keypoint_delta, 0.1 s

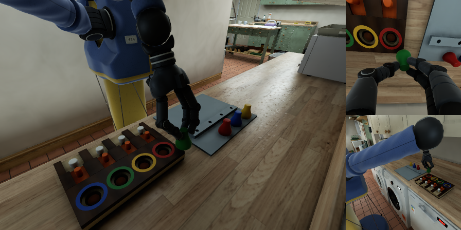R 29 286 369, 27 94 -21, 71 -5 70, 16, tips 0 -20 176, 15 18 178, -15 18 178. Camera 1310, 0 54 84, 100 -1 0

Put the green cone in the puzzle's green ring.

R454499472509500510488502490t500508497i500493498m500493498
